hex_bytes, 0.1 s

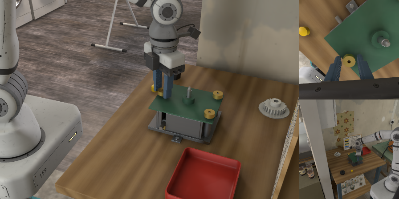R 36 467 729, -1 100 0, 57 0 -82, 32. Base. Camera 1412, 0 56 83, 100 0 0

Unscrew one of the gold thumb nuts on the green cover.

800800800800800800FFD800800800
